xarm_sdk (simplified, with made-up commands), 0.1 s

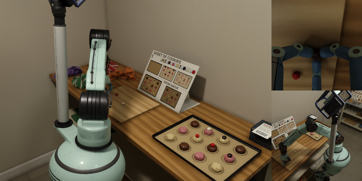R 319 496 18, -1 -1 -100, 51 86 -1, 16, tips 0 -16 132, 13 8 132, -14 8 132. Base. Camera -448 -835 797, 55 71 -44, 78 -62 -2
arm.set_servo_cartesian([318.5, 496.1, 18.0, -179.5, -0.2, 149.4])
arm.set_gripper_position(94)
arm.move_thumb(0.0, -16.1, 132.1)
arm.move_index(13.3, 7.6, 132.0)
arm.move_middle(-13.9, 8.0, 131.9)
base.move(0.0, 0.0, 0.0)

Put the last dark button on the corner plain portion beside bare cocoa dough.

arm.set_servo_cartesian([318.8, 476.0, 46.5, -179.6, -0.2, 149.3])
arm.set_gripper_position(4)
arm.move_thumb(0.0, -12.5, 130.8)
arm.move_index(8.6, 4.9, 129.7)
arm.move_middle(-9.3, 5.3, 129.5)
base.move(0.0, -0.1, 0.0)
